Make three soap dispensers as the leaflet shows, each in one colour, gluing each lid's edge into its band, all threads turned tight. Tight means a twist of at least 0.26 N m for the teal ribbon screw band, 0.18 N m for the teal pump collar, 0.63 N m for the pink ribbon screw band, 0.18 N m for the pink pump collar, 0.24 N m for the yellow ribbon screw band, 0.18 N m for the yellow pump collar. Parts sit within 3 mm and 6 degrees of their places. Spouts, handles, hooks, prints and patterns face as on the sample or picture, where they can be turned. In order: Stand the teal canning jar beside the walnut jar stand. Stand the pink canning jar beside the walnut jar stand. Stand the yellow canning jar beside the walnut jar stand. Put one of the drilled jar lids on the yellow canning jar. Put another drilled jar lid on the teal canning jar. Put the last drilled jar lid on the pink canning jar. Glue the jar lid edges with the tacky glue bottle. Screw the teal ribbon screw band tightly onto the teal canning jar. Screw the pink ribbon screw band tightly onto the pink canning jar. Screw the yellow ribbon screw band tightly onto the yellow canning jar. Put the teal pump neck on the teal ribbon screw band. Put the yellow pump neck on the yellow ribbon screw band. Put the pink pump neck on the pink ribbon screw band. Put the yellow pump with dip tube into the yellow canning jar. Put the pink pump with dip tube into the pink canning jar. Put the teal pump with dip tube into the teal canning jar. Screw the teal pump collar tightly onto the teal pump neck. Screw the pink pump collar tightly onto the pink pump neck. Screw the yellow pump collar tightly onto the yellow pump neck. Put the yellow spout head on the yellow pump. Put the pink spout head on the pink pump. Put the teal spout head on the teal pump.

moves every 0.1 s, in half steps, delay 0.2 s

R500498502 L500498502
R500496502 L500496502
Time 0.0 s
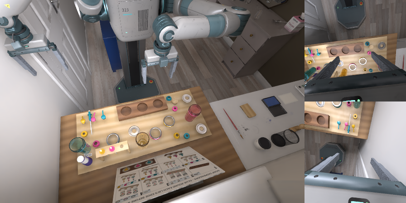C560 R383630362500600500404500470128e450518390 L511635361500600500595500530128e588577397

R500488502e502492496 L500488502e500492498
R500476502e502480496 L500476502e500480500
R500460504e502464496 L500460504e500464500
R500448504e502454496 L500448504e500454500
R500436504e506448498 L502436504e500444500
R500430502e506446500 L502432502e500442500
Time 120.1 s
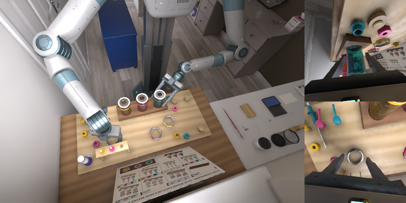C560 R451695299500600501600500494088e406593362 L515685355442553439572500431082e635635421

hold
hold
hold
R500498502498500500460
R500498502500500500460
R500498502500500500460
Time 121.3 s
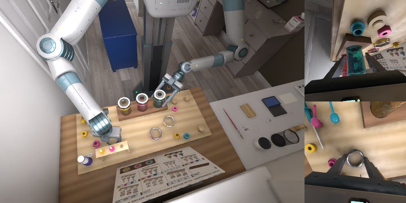C560 R451699299500600500600500494071e407595362 L515685355442553439572500431082e635635422

R535440533500482500500e482470497
R555426550500472500500
R570414564500464500500
R580410572502460500500
R584408576502458500500
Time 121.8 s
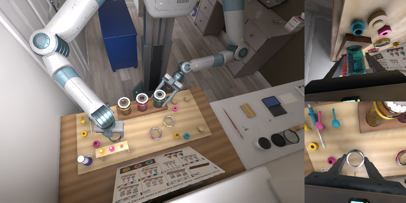C560 R457690303500600499600500504071e404591362 L515685355442553439572500431082e635635421

R584408578502458500500
R586408580502456500500
R588414582502456500500
R592420583502456500500
R596434587500456500500
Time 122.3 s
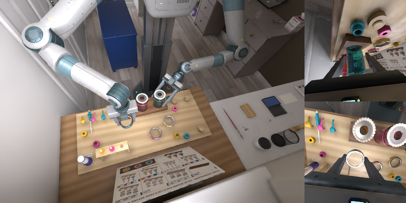C560 R473672318500600499595500532071e402585361 L515685355442553439572500431082e635635421

R601446591500454500500
R605462595502454500500
R607476597502456500500
R607488599502456500500
R609494599500456500500
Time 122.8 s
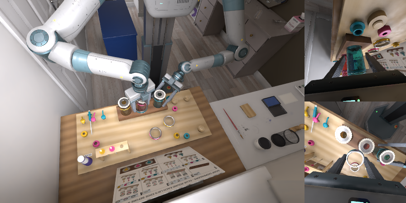C560 R493661335500600500580500560071e409584355 L515685355442553439572500431082e635635421

R603498595500460500500
R592500585500464500500
R570506566502472500500
R545516543502482500500
R523518523
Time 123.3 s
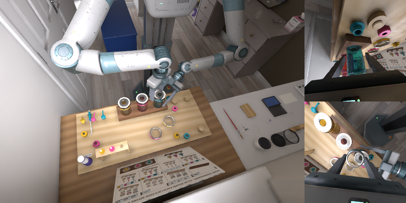C560 R513660354500600500560500580071e427590347 L516685355442553439572500431082e635635421

R508514512500496498500
hold
hold
hold
hold
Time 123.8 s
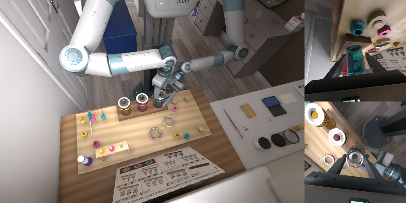C560 R517663358500600500555500583071e433593346 L515685355442553439572500431082e635635421

R500500500
R498502500
R498508500
R498512500
R500516502
R500516502
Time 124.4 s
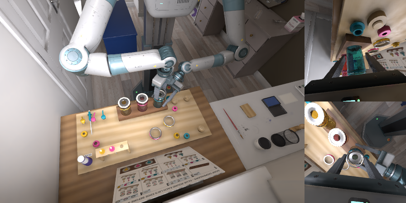C560 R517663357500600500555500583071e433593346 L516685355442553439572500431082e635635421

R500512502
hold
hold
R502502502
R502496502
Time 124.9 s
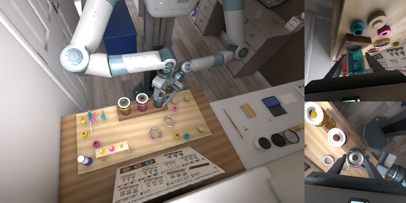C560 R517665357499600501555500583071e433594346 L516685356442553439572500431082e635635421

R502490502
R500486502
hold
hold
hold
hold
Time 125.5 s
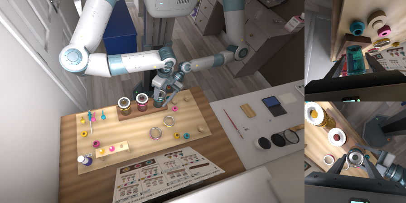C560 R517664357500600500555500583071e433594346 L515685355442553439572500431082e635635421

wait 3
R500500502
R500506502
R500510502
R500514504
R500514504
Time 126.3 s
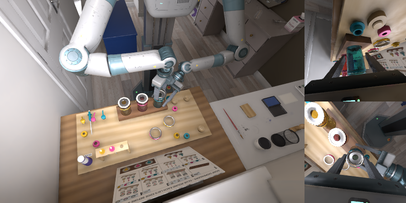C560 R517664357500600500555500583071e433594346 L516685355442553439572500431082e635635421

hold
hold
R500506502500500500500
hold
hold
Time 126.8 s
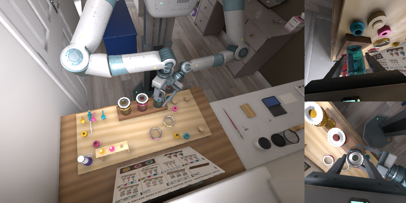C560 R517665357500600500555500583071e433594347 L516685356442553439572500431082e635635421

L500498502500500500460
L500498502500500500460
L500498500500498500460
L500498500500498500490
L500498500500498500490
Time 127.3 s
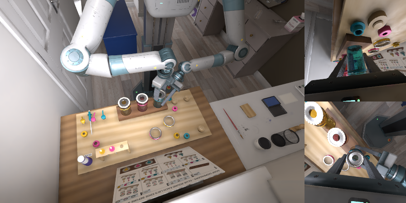C560 R517665357500600500555500584071e433594346 L515685356442553439572500431064e635635421

L500498500500500500490
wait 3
R500502504
R498500504
R496498504
R494500504
R494502504
R494504504
R496504504
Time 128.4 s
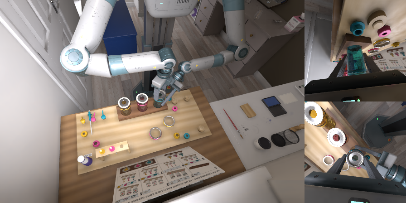C560 R517665357500600500555500583071e433594347 L515685355442554439572500431064e635635421

hold
hold
hold
R500506502
R502510502500504502500
R502510502500522502500
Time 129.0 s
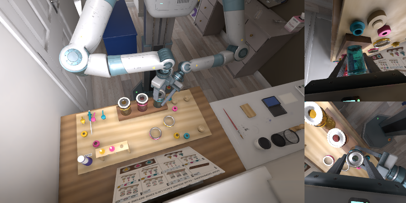C560 R516666357501600500555500583071e432595347 L515685355442554439572499431064e635635421

R500504502500548502500
R500504502500584500500
R500504502500614500500
R500504502500634500500
R500504502500644500500
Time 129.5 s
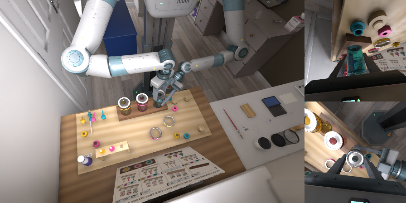C560 R517667357500600500571500570071e432597348 L515685356441553439572500431064e635635421

R500504502500646500500
R500504502500648500500
R500504502502648500500
R500504502502648500500
R500504502502648500500
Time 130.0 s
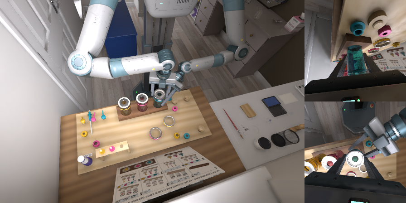C560 R517667357500600500599500483071e432607354 L515685355441553439572500431064e635635421

R500504502500646500500
R498504502500648500500
R498504502500648500500
R498504502500648500500e522566557
R500504502500648500500
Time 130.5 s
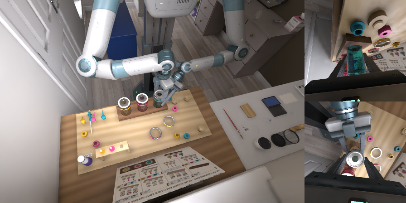C560 R517668357500600500539500408071e434618362 L515685355441553439572500431064e635635421

R500504502500648500500
R498504504500648500500e521546547
R498504504500648500500e513528530
R498504504500648500500e502510512
R500504502500648500500e502506506
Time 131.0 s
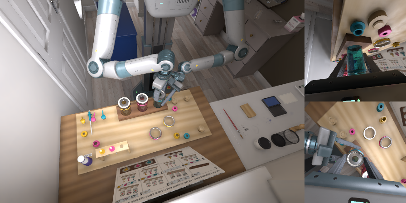C560 R517668357500600500442500418071e439630373 L515685355441553439572500431064e635635422

R500504502500648500500e500502502
R500504504500646500500e500502502
R500504504500646500500e498502502
R500504504500646500500e498502502
R500504504500644500500e500502502
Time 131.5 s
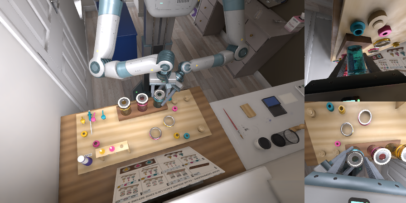C560 R517668357500600500400500505071e440631374 L515685355441553439572500431064e635635422

R500504504500626500500e500502502
R500504504500600500500e500502502
R500504502500566500500 L502498502500496500500
R500504502500540500500
hold
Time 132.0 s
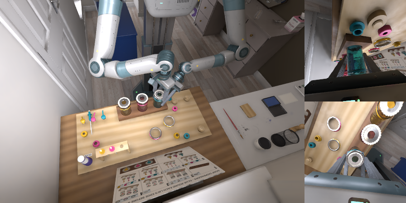C560 R517668357500600500441500580071e440631374 L515685356440553440571500429064e635634421

hold
hold
L502498496
R500502498500510500517e498498498 L502498496498490500518
R500500498500506500500e496490490
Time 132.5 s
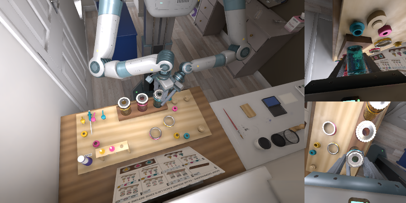C560 R517668358500600500451500587071e440632375 L515685356439553441570501428064e636633420

R500490500498502500500e491480476 L504496506
R500474500e491466462 L510488516
R500462490498488500500e484444442 L525472531
R497454470500470500500e478416423 L541454547
R496462444502444500500e467382403 L547430551
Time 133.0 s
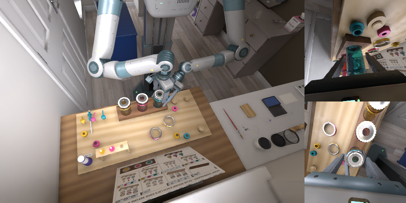C560 R517668357500600500452500588088e438629372 L516685356441553439572500431082e636635422

R494478418502416500500e463364401 L539404543
R491504400502396500500e470380421 L519384525500498500500e533464475
R489536394500384500500e479414449 L498376512500492498500e503478458
R487560394500380498500 L476390503498484498500e461508457
R489574398500378498500 L454420497496472498500
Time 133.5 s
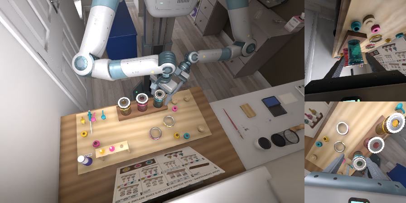C560 R516662346499600500422500562088e433608355 L524671364442553438573500432082e645629425

R489580398500378498500 L438452494494462498500
R491582400498378498500 L428476494490452500500
R491580404498382498500 L424486492488448502500e319594537
R492572412498392500500 L420492492484446504500e313582547
R494562424498408500500 L418492492480448507500e315566551
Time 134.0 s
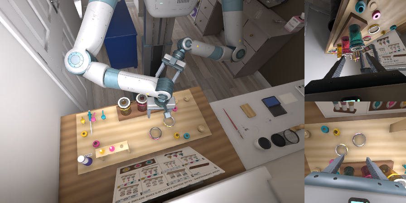C560 R514676325500600501401500484088e434600350 L515656363455552427584498446082e628638421

R496546444498432500500 L418498494476448509500e323552555
R499530464498454500500 L422510496474452511500e343536554
L434542500476462511500e379522549
R500504494498488500500 L450578501480474509500e419514542
R502500500 L472610503e459508531
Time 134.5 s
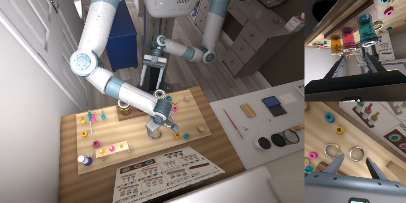C560 R513688310500600501428501431088e440599347 L499655361483540410598497480082e592652431

L488622496494494502500e483506518
L497612482e492500500
L497592464e490496484
L496562446e487492470
L496540438e487490464
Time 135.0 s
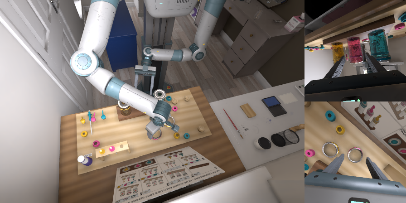C560 R513689309500600500431500427088e440599347 L492675360493531405600500493082e581654438

L498524442e489490464
L499516456e491490470
L499508474
hold
hold
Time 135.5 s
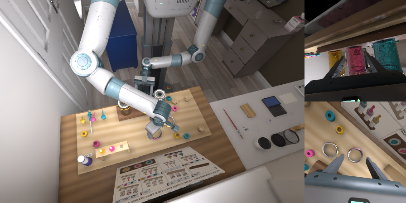C560 R513689309500600500431500427088e440599347 L491684349493531405600500492082e578652432

hold
R502510502 L502498502
R502522502
R502538502
R502546502
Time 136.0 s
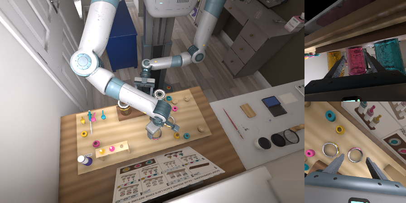C560 R513690309500600500431500427088e440599347 L491685347493531405600500492082e578652431

R500544502 L502498502
R500536504
hold
R502508502
hold
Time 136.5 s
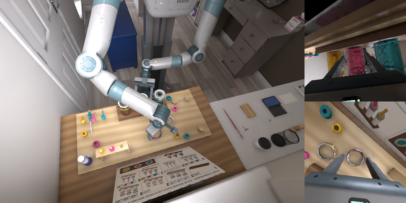C560 R513698309500600501431500427088e443603348 L491685347493531405600500492082e578652431

hold
hold
R502498502500500500460
R502498502500500500460
R502498502500500500460
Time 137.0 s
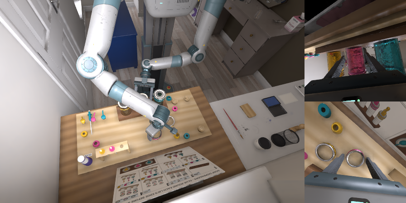C560 R513699309500600500431500427088e443604349 L492685347493531405600500492082e578652431

R502498502498500500490
R502498502498500500490
R500498504500500500490
R500496504
R500484504500498500500
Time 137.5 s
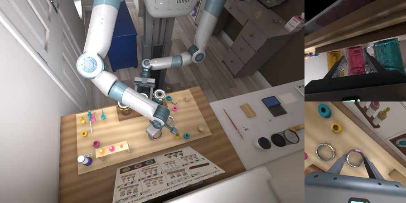C560 R513699309500600500431500427072e443604349 L491685347493531405600500492082e578652431

R500470504500490500500
R496454512500464500500e480468487
R491442522500432500500e470456483
R485434532500402500500e462446483
R481430541500384500500e458444485
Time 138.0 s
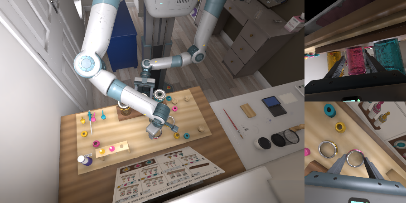C560 R513695310500600500439500421072e442602348 L491685347493531405600500492082e578652431

R479428543500376500500e458440485
R479428545502372500500
R479426545502370502500
R479426545502370502500
R481426545500370500500
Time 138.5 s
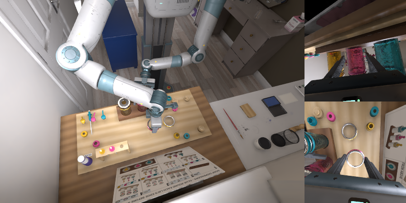C560 R509681317501600500515499401072e433590345 L491685347493531405600500492082e578652431

R479428545500370500500
R479432547500368500500e468438495
R477438549500368502500e470442497
R475448553500370502500e470444499
R472458559502370502500
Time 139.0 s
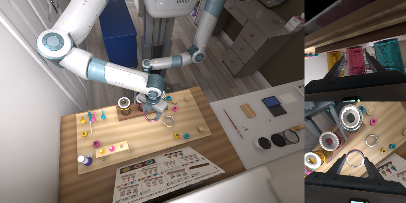C560 R504667326500600499587499451072e425579344 L491685347493531405600500492082e578652431

R470470563502370500500
R468478567502370500500
R466486573500370500500
R464492575500372500500
R466498571500382500500
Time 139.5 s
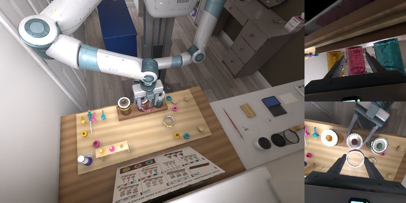C560 R498660337500600500593500538072e418569345 L491685347493531405600500492082e578652431

R470502561502398500500e478482511
R481512545502428502500
R489518528502456500500
R496516514500480500500
R498510506500492500500
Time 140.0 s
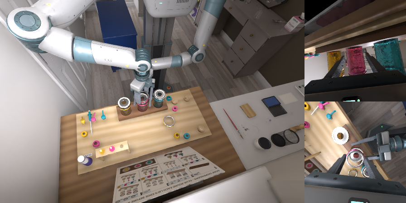C560 R492661349500600500545500589072e412566347 L491685347493531405600500492082e578652431

hold
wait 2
R502500504
R502502504
R502508502
R502512502
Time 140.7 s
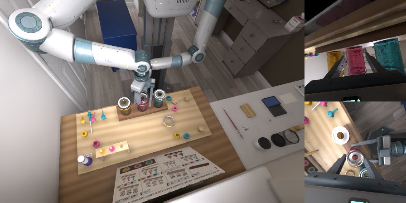C560 R491663350500600500540500592072e412567347 L491685347493531405600500492082e578652431

R502516502
R502516502
hold
hold
hold
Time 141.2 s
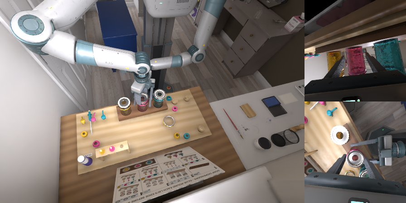C560 R492665350500600500540500592072e413568347 L491685347493531405600500492082e578652431

hold
R500506504 L502498500500500500460
L502498502500500500460
L502498502500500500460
L502498502500500502490
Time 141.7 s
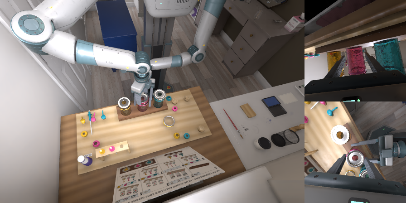C560 R492665350500600499540501592072e412568347 L492685347493531405600500492065e578652431

L502498502500500502490
L502498502498500500490
hold
hold
hold
R500502504
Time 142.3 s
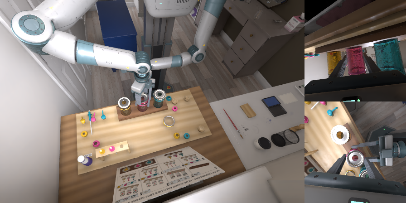C560 R492665350500600499540501592072e413568347 L492685347492531405600500492063e578652431

R500500502
R500500500
R500500498
R500504498
R502504498
hold
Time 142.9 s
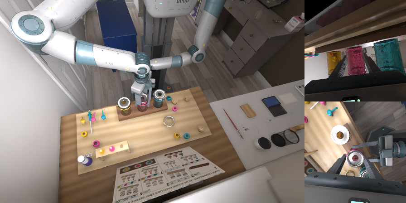C560 R492666349500600500540499592072e413568347 L492685347492531405600500492063e579652431

hold
hold
R500504502
R502508504498504500500
R502508504498522500500
R502506504498548502500
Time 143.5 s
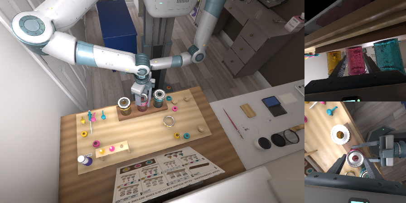C560 R492667349500600501540499592072e413568347 L492685347492531405600500492064e579652431

R502504502500584500500
R500504502500614500500
R500504502500634500500
R500504502500644500500
R500504502498646500500
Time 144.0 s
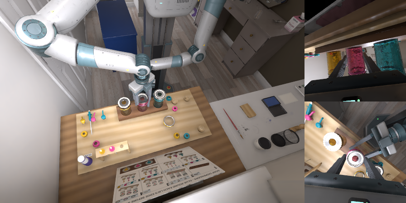C560 R492667349500600500576500565072e412572349 L492685347492530405600500492063e579652431

R500504502498648500500e492534516
R500506502498648502500
R500504502500648500500
R500504502500648500500
R498504502500648500500
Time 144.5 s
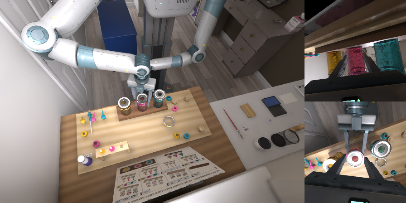C560 R492667349500600500596500471072e410579352 L492685347492530405600500492063e579652431

R498504502500648502500
R500504504500648502500
R500506504500648502500
R500506504500648502500e499536518
R500504504500648502500
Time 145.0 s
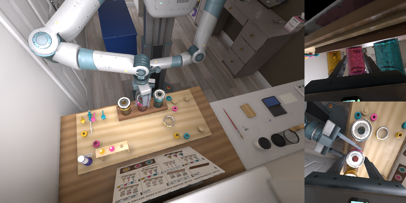C560 R492668349500600500526500404072e408586356 L492685347492530405600500492063e579652431

R500504504500648502500
R500504504500648502500
R500504504500648500500
R500504504500646500500
R500504504500646500500e503536522
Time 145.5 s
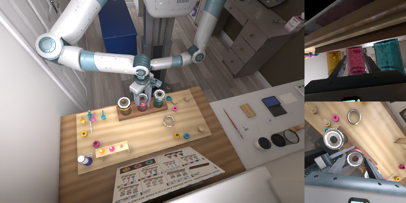C560 R492668349500600500432500426072e408593360 L492685347492530405600500492063e579652431

R500504504500648502500
R500504504500648502500
R500504504500648500500
R500504504500644500500
R500504504500626500500
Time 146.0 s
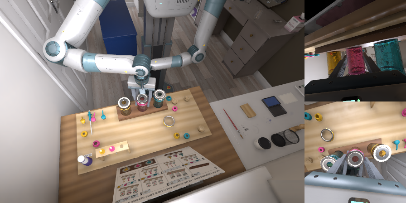C560 R492668349500600500402500518072e408601364 L492685347492530405600500492063e579652431

R500504504500602500500e507530520
R502504502500570500500
R500504502500540500490
R502504504500520500490 L504498502500492500500
R502504502500514500490 L504498502
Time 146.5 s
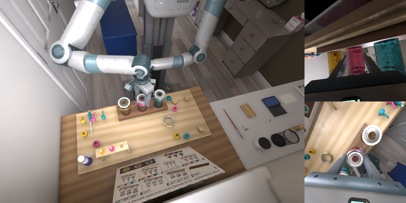C560 R492668349500600500435501576071e409608369 L491685347489531406599500488064e580652430

hold
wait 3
R502502504500508500517 L504498502500490500519
R502498504500506500500 L504498504
R502488504500504500500 L502494514
R502472504 L503490528
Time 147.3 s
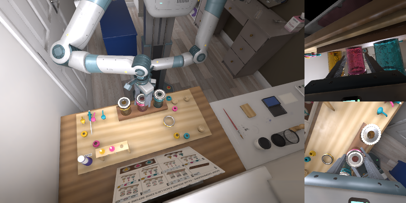C560 R492669349500600500437500578087e410608369 L492685347490531406599500489082e581652430

R502452504 L506482554
R502436502 L508474572e511510536
R502436502 L508476572e513510536
R502448502 L508480558e509506526
R500468504 L505488536
